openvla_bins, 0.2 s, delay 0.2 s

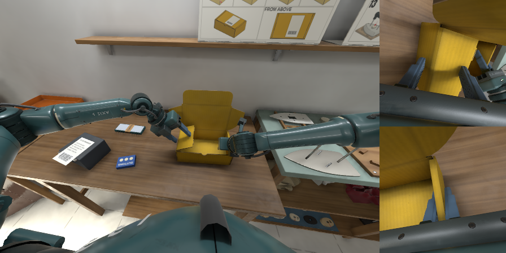R 170 84 574, 4 16 99, 100 6 -5, 9. L -35 43 532, 57 55 61, 82 -39 -42, 64. Base. Head 8 42. Camera 473, 0 -74 -67

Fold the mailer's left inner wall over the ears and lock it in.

128 128 128 128 128 128 0 130 129 129 128 120 136 134 128 128 128 128 128
